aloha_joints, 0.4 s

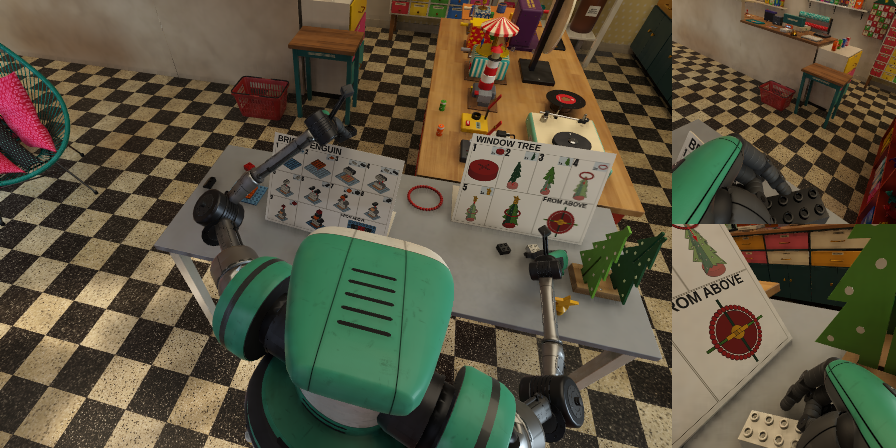R joints 59 32 -40 67 -163 49 -83, 770 -281 22, 55 40 -73, 59 -80 1, 32, tips 15 13 124, 16 78 125, 6 43 74, -10 40 66, -21 39 60. L joints 82 63 -40 110 41 -95 111, 604 351 337, 67 -24 -70, -35 -94 0, 15, tips 15 -25 124, 16 -65 125, 7 -44 68, -9 -40 60, -20 -38 56. Torso joints 190. Base. Camera -141 -93 929, 56 35 -75, 54 -84 1
[1.438, 1.094, -0.690, 1.920, 0.723, -1.665, 1.933, 0.15, 0.015, -0.025, 0.124, 0.016, -0.065, 0.125, 0.007, -0.044, 0.068, -0.009, -0.040, 0.060, -0.020, -0.038, 0.056, 1.028, 0.558, -0.706, 1.170, -2.848, 0.850, -1.446, 0.34, 0.015, 0.013, 0.124, 0.016, 0.078, 0.125, 0.006, 0.043, 0.074, -0.010, 0.040, 0.066, -0.021, 0.039, 0.060, 0.190, 0.000, 0.000, 0.000]

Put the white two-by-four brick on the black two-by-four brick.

[1.436, 1.095, -0.690, 1.921, 0.723, -1.664, 1.934, 0.00, 0.018, -0.058, 0.112, 0.021, -0.034, 0.111, 0.007, -0.044, 0.068, -0.009, -0.040, 0.060, -0.019, -0.037, 0.056, 1.043, 0.562, -0.743, 1.153, -2.845, 0.834, -1.419, 0.25, 0.015, 0.019, 0.124, 0.016, 0.071, 0.125, 0.006, 0.043, 0.074, -0.010, 0.041, 0.066, -0.021, 0.039, 0.059, 0.190, 0.000, 0.000, 0.000]
